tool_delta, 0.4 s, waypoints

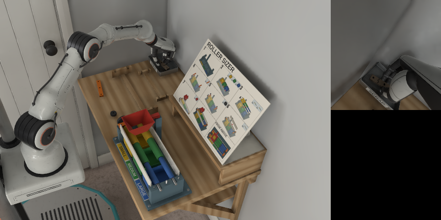R 1 1215 1576, -1 100 0, 82 1 57, 15, tips 21 48 176, 33 83 178, 9 84 178, -14 62 80, -31 60 72. Base. Camera 1232, 1 71 71, 100 -2 0

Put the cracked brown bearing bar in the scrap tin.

R501500508500500500486t502516495i498491497m499492497r500500500l501500500 B500500500
